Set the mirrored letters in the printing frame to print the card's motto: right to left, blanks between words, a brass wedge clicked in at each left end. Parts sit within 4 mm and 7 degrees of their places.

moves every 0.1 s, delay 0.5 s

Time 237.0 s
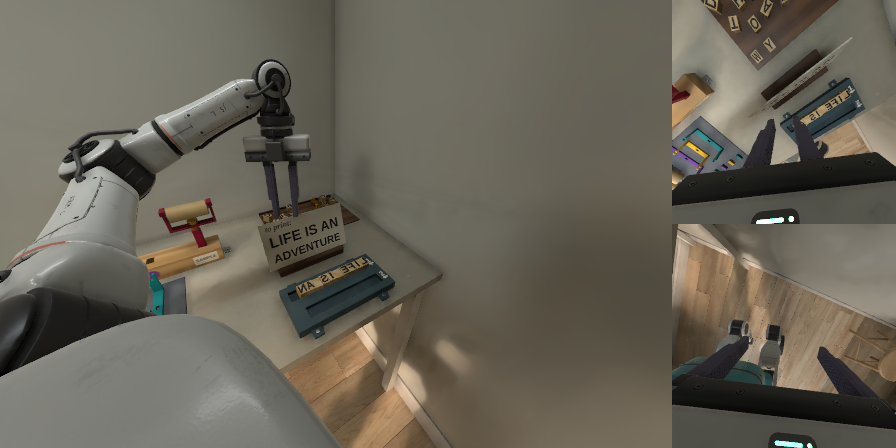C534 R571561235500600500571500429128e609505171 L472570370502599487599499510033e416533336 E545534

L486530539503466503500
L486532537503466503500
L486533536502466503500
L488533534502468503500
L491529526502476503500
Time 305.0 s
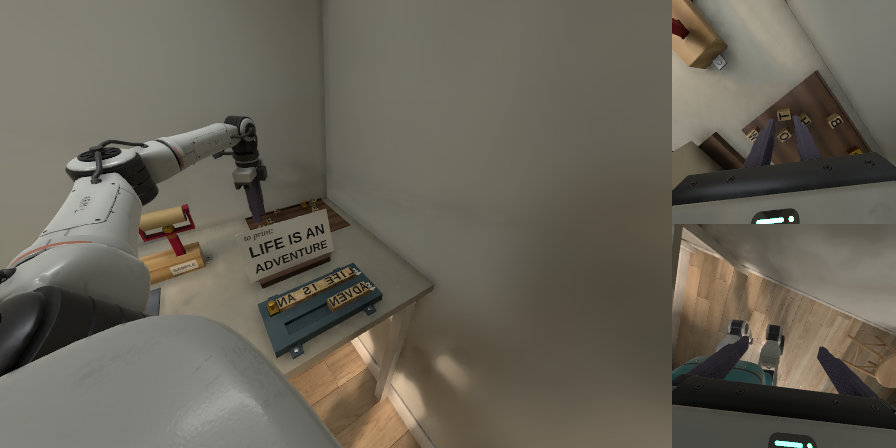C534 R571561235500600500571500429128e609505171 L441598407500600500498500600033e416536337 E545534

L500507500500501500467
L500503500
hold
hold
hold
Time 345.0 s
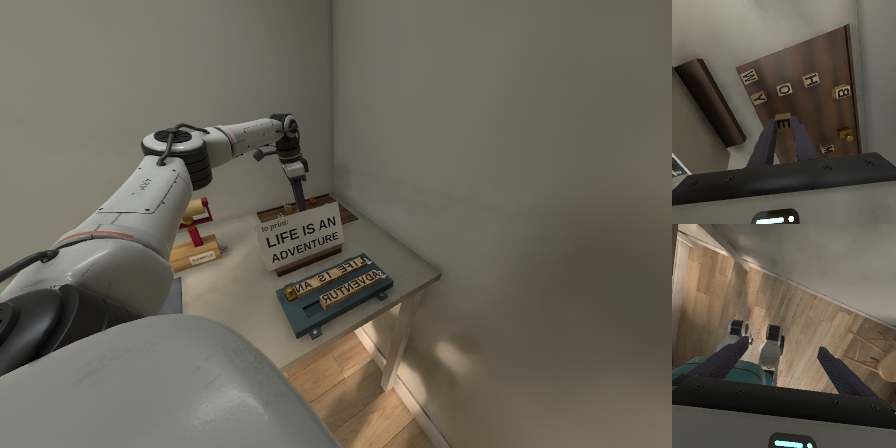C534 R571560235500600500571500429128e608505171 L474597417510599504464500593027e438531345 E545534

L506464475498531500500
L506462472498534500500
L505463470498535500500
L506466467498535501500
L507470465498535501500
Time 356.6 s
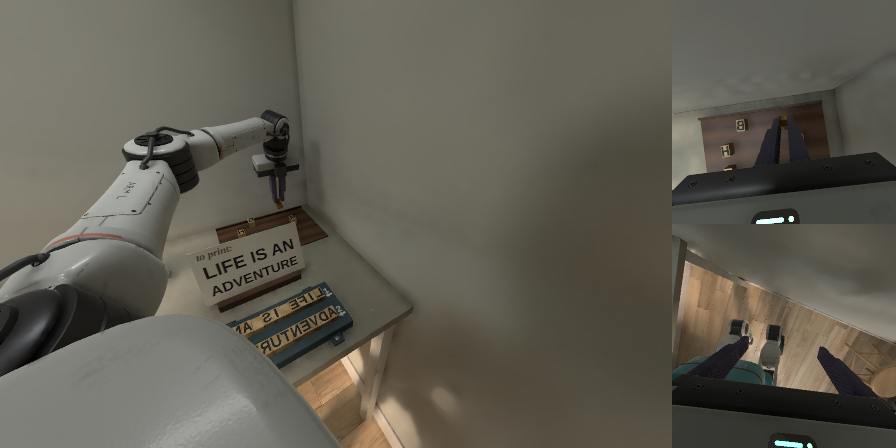C534 R571560235500600500571500429128e609505171 L452593430484595525586500552013e432532344 E545534

B449500499
B444500499
B442500500
B444500500
B449500500
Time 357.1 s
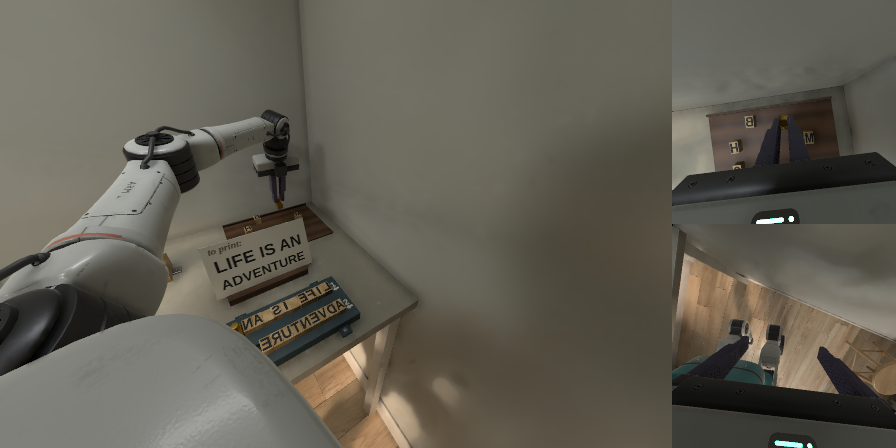C534 R571560235500600500571500429128e610505173 L451594430484595525586501552013e434532345 E545534

B458500500
B471500500
B485500499
hold
hold
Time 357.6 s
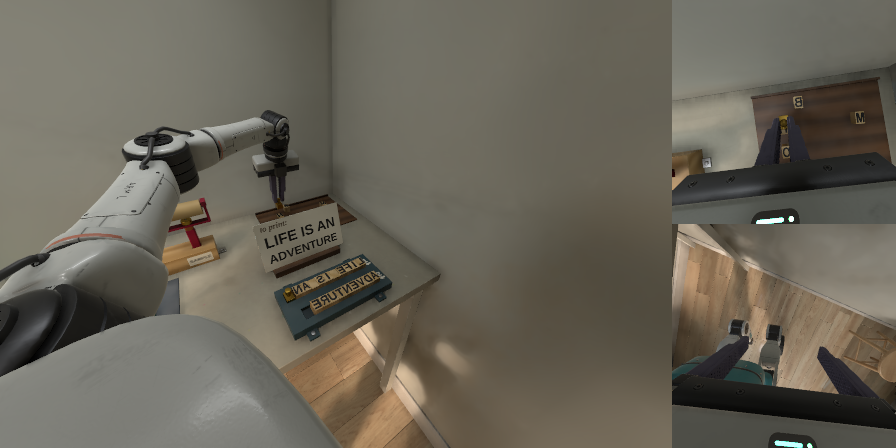C534 R571560235500600500571500429128e611505174 L452593430485595526586500552013e434532346 E545534

hold
hold
hold
hold
L503493492500492500500
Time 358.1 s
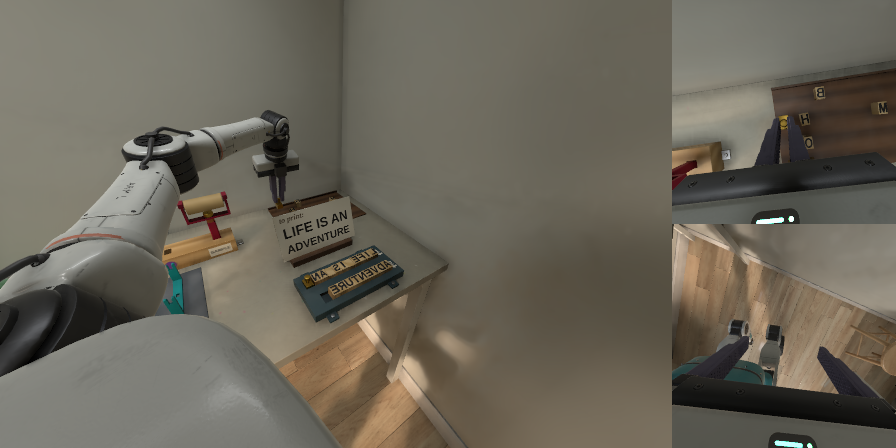C534 R571560235500600500571500429128e608505171 L452593430485595526586500552013e432532344 E545534

L506485483499483500500
L510478475499475499500
L513474469499469499500
L513472466499467499500
L514471466499466499500
L515472465499465499500
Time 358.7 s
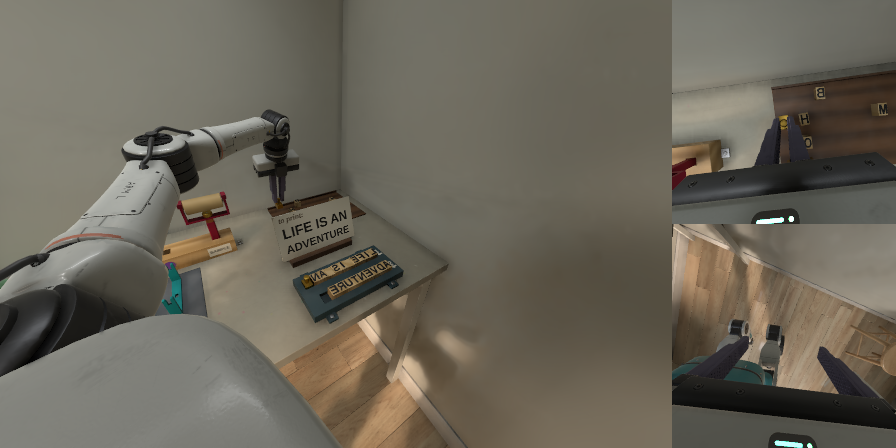C534 R571560235500600500571500429128e609505171 L452593429484595525585500553013e432532344 E545534

L515473464499466499500
L516474464499466498500e505486498
L517476463499465498500e504478495
L518481461499465499500e499476491
L519486459500466499500e495477490
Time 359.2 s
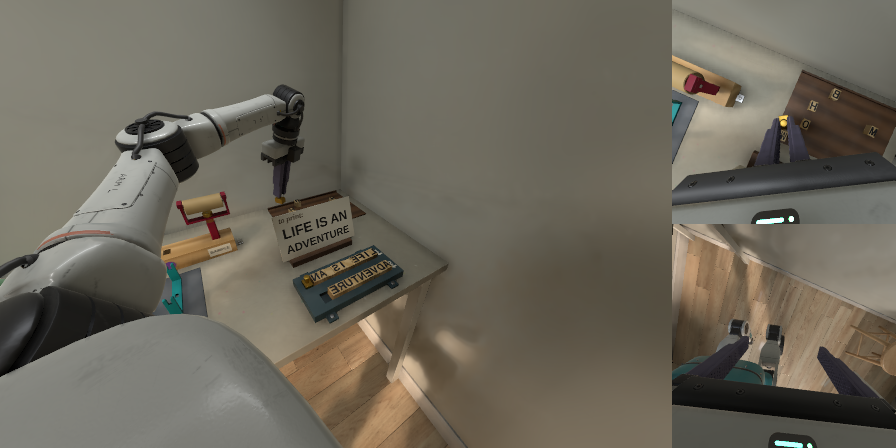C534 R571560235500600500571500429128e609505171 L458580414475596513545499589013e434527343 E545534

L520494458500466498500e490488492
L521502458500465498500e487500495
L520511460500465498500e485507497
L520517461500466498500e484510498
L519522463500465499500e483512497
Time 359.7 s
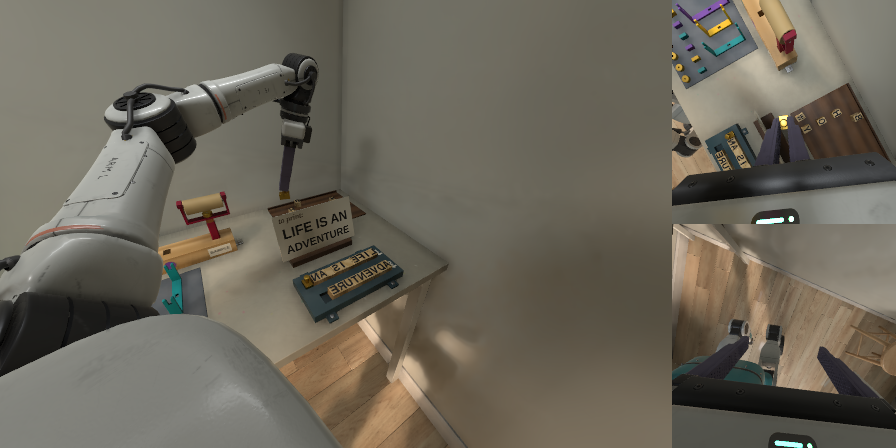C534 R571560235500600500571500429128e609505171 L468565392476597494474499597013e435517341 E545534

L519525465501465499500e483513497
L519527466501466498500e483515497
L519527467501466498500
L518528468500465499500
L517529468500465500500e487520498
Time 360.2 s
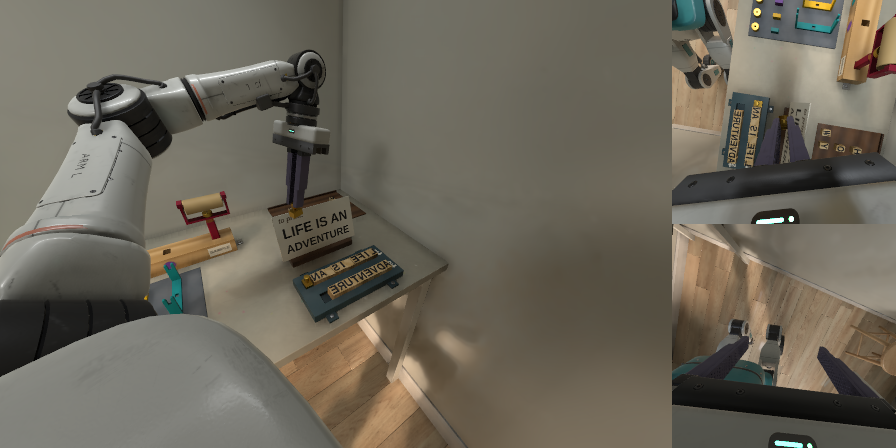C534 R571560235500600500571500429128e609505171 L479567369486598483420499561013e428516338 E545534

L517529469501466500500e490520499
L516527472501468499500e491517498
L512523479501475499500e496512499
L507518487500484500500
L503511495499492500500
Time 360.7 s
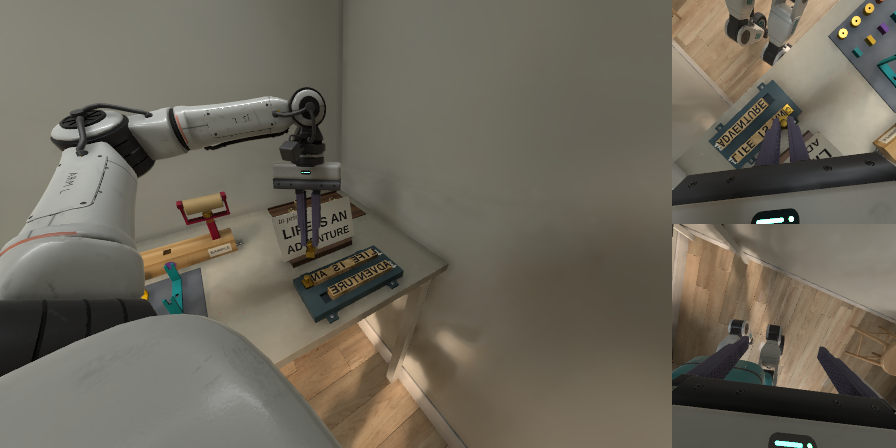C534 R571560235500600500571500429128e609505171 L488580352498598481400499506013e420524337 E545534

L501504499
L500501500
hold
hold
hold
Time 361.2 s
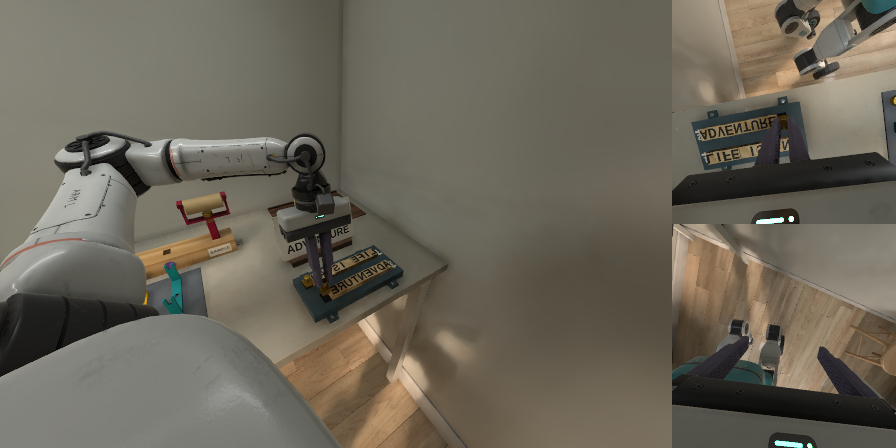C534 R571560235500600500571500429128e609505171 L496596337509598485413500450013e416532336 E545534

hold
hold
L501500501
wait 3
L500505501
L500510503
L501507504501499500500
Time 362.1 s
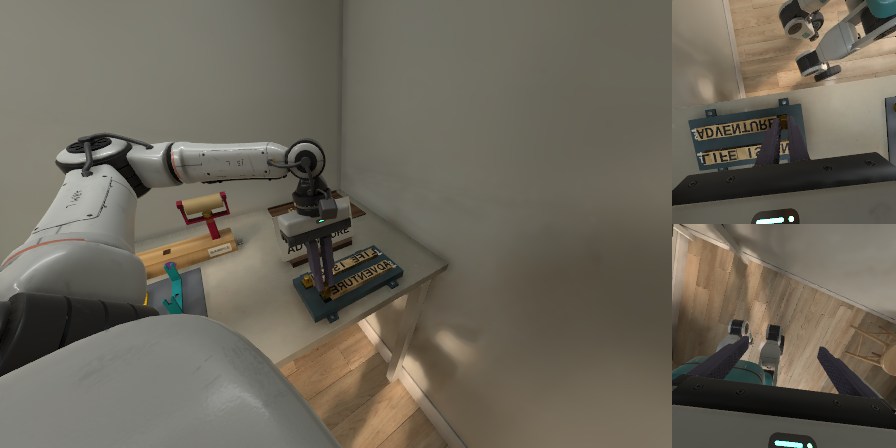C534 R571560235500600500571500429128e609505171 L497597337509598484415500448013e416532336 E545534

L503502503
L503500501
hold
hold
L500502500
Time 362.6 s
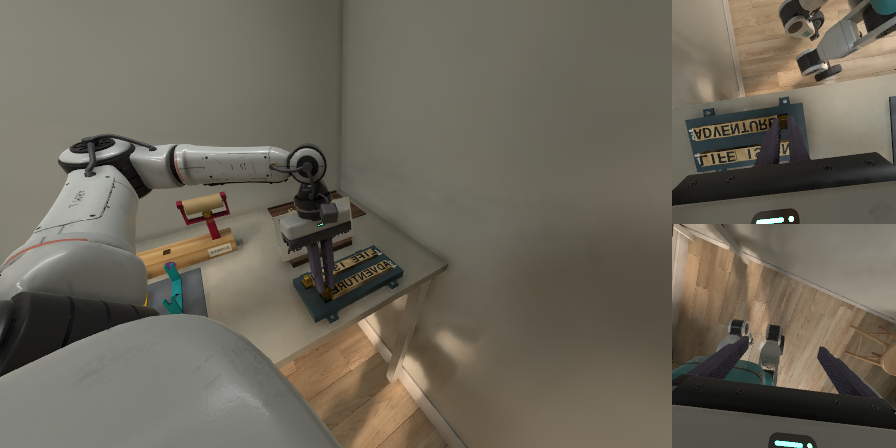C534 R571560235500600500571500429128e609505171 L497600338509598484415500448013e416532336 E545534

L499505499
L500505497
L502503496499500499500
L501504499494500496500
L498505502490500494500
L497505502492500495500
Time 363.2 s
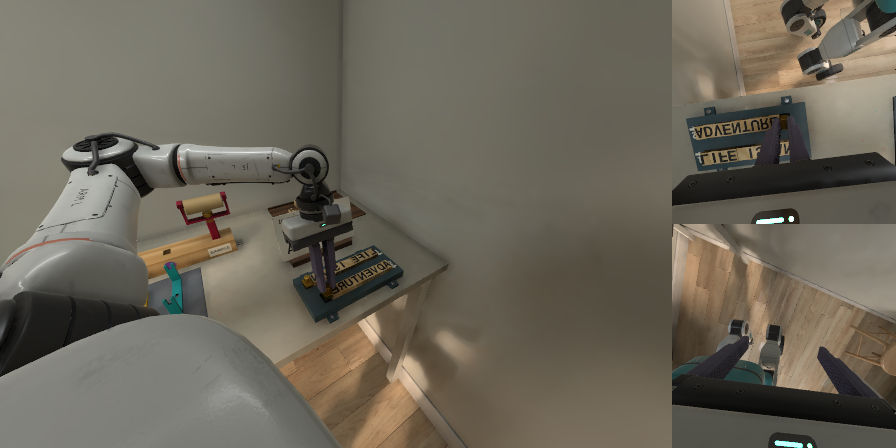C534 R571560235500600500571500429128e609505171 L498600338509599485415500447013e417532337 E545534

L499502502
hold
hold
hold
L499501501501500501517
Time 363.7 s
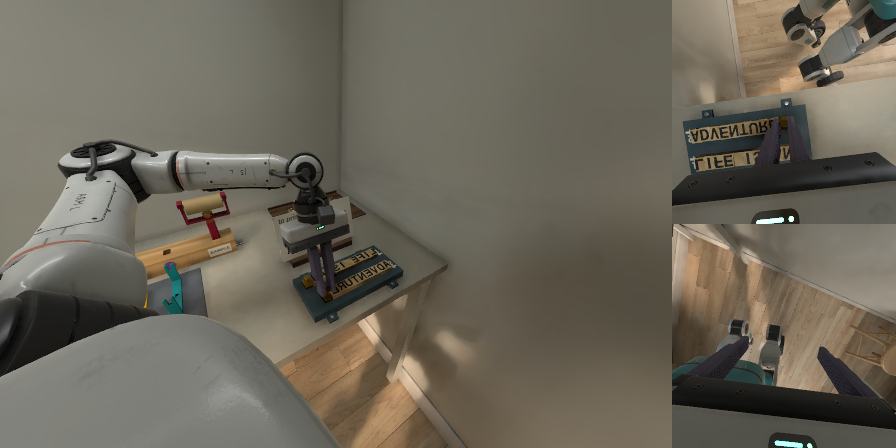C534 R571560235500600500571500429128e609505171 L498602338513597479415500447013e415535336 E545534

hold
hold
hold
L500501500
hold
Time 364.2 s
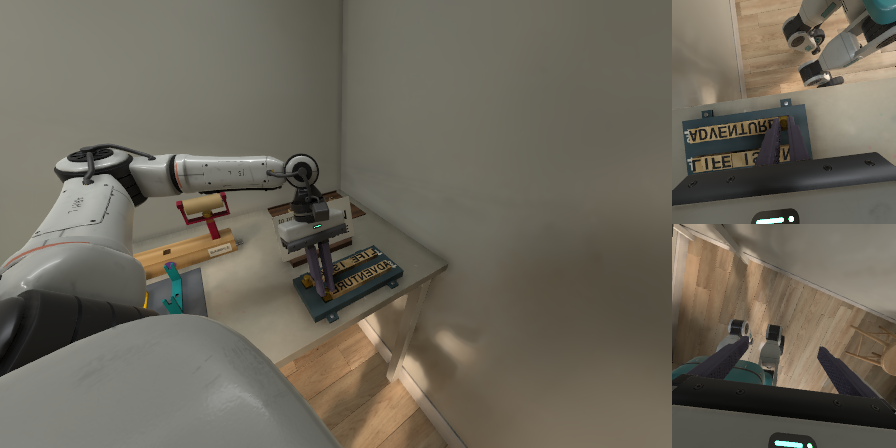C534 R571560235500600500571500429128e609505171 L497603338516595474415500447013e414536335 E545534

L500500500502510501500
L500500500505526502500
L500499499506537502500
L499499499507540502500
L499500500508540500500
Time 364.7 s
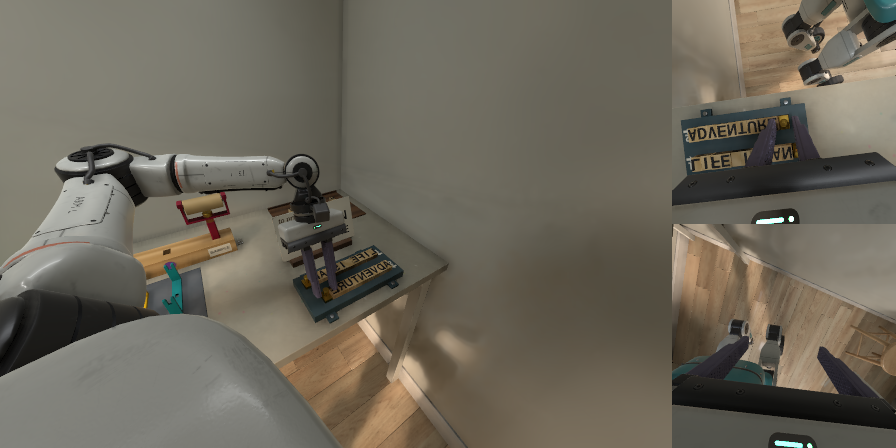C534 R571560235500600500571500429128e609505171 L497603338515596475415500447030e414536335 E545534

L499500500508541499500
L499500500507541498500
L499500499507540497500
L499499500506540495500
L499499500505540494500e489503495
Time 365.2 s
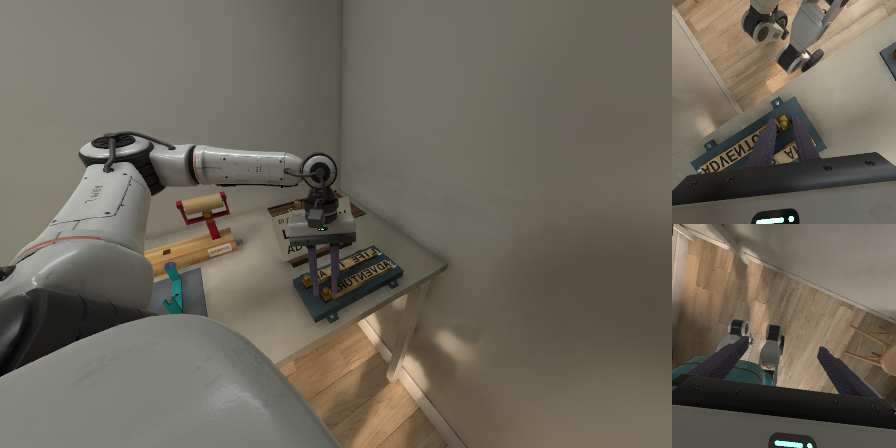C534 R571560235500600500571500429128e608505171 L497603338503598478401500487030e422531340 E545534

L500502499504531496500
L500506500502514498500
L500508500
L500506500
L500504500500500500470
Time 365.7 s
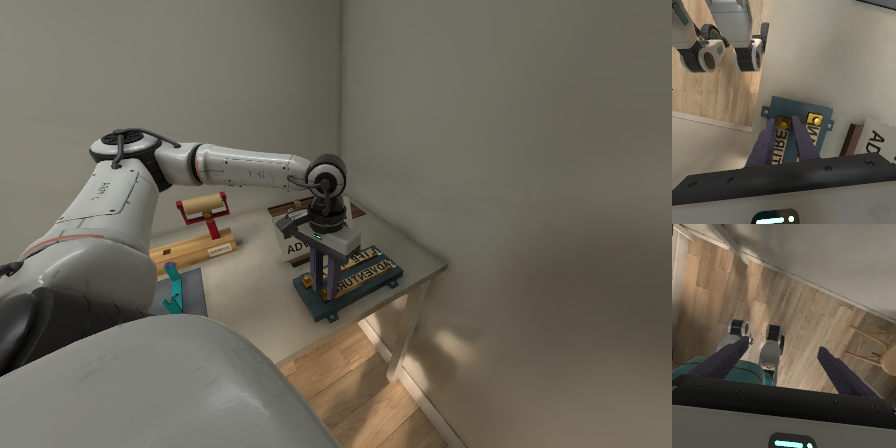C534 R571560235500600500571500429128e609505171 L496603338496600496426500567030e424531340 E545534

hold
hold
hold
hold
hold
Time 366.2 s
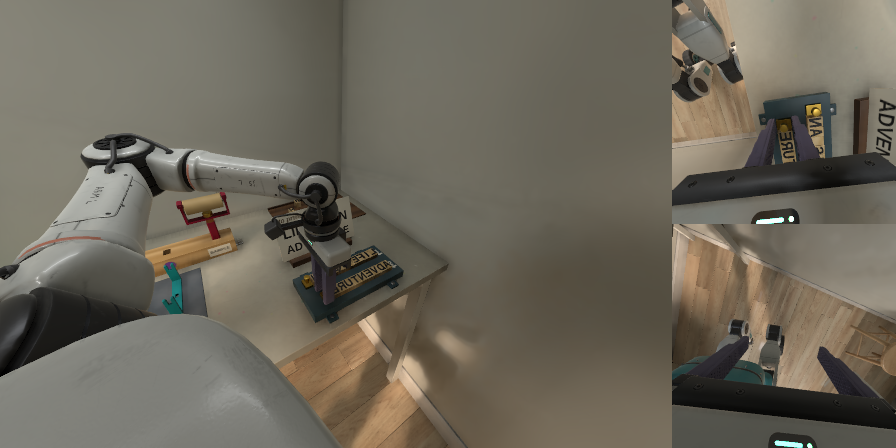C534 R571560235500600500571500429128e609505171 L496606337500600500448500585030e421532339 E545534

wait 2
L500504500
L500508500
L500511500
L499513500
L499514500
L499516500
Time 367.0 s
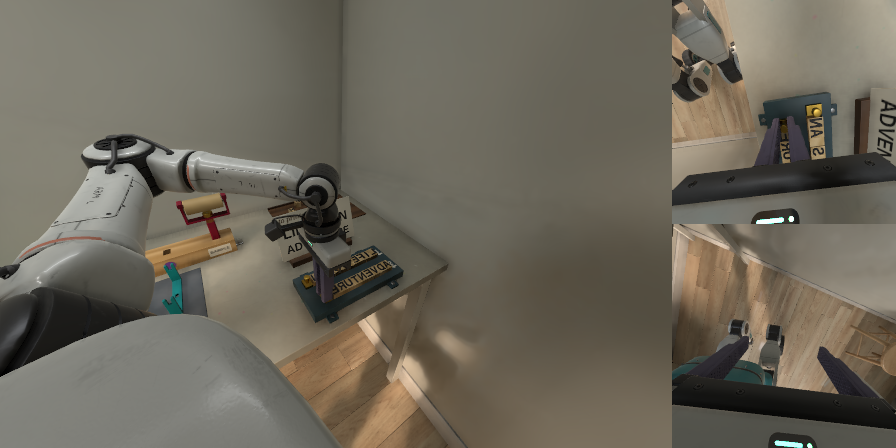C534 R571560235500600500571500429128e609505171 L496606338500600500448500585013e421532339 E545534

hold
hold
L499510500
L499505500
L500501500
L500498500
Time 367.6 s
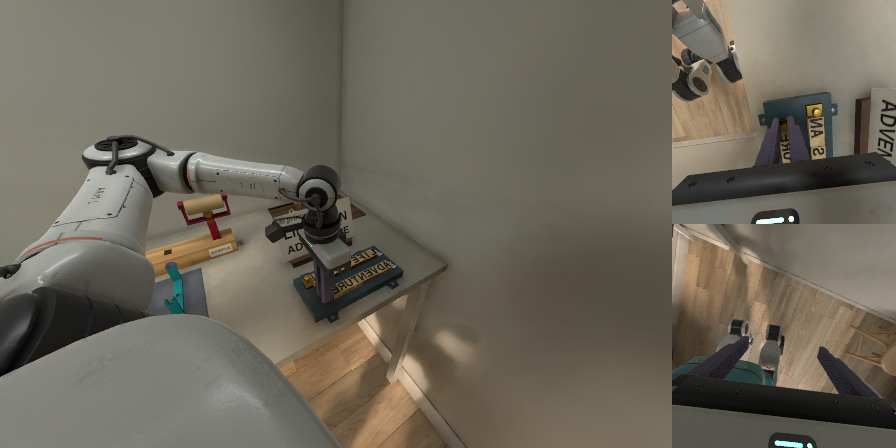C534 R571560235500600500571500429128e609505172 L496607338500600501448500585013e421533340 E545534

L500497500
hold
hold
L500497500500500500510
L500497500500500500509
hold
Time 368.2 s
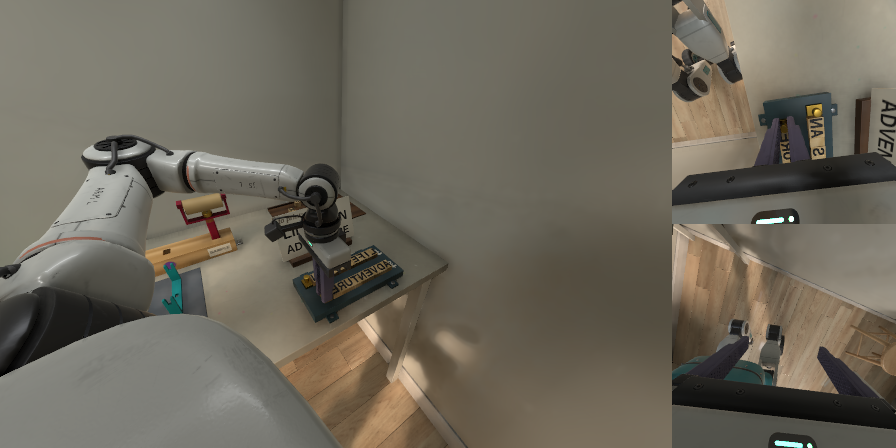C534 R571560235500600500571500429128e609505171 L496606337500600500448500585013e421533339 E545534

hold
L500494500
L500483500
L501469502
L505456506e505484500
L509450510500500500540e512478501
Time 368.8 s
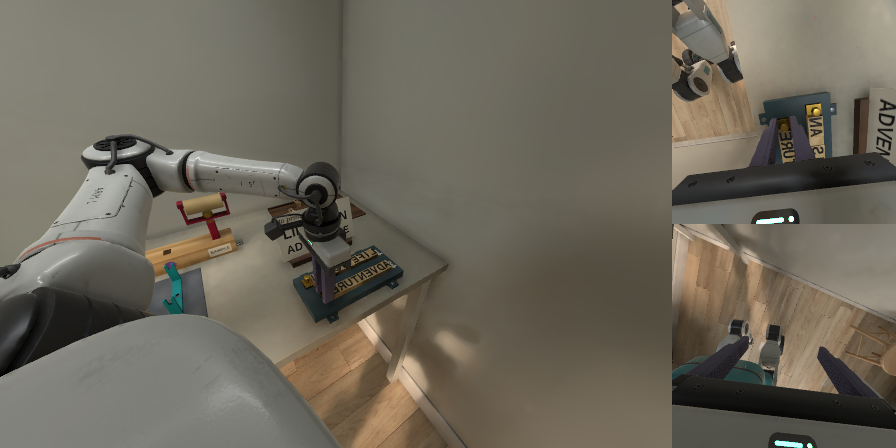C534 R571560235500600500571500429128e609505171 L496606338500600500448500585022e421533339 E545534

L513450514500500501540
L515452517500500501540
L516453519500500500540
L514461516500500500540
L510475511500500500540
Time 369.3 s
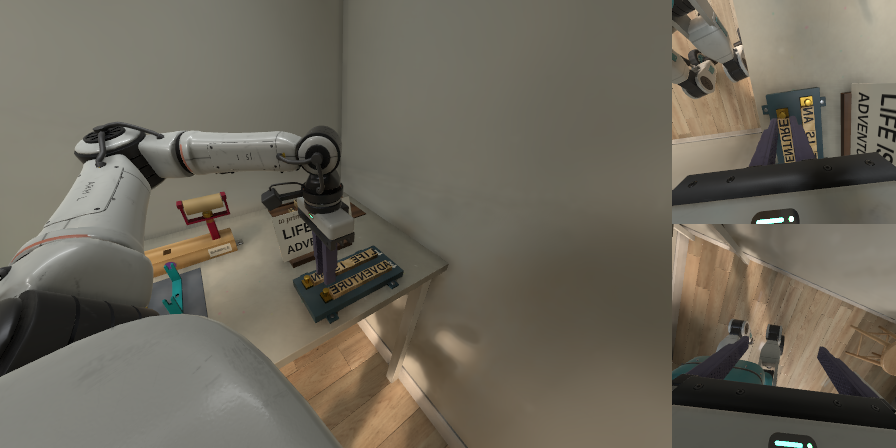C534 R571560235500600500571500429128e609505171 L498589340500600500448500585022e422529339 E545534

L506488507500500500540
L502497504501500500538
L500501501
L500502500500500500500
L500501500
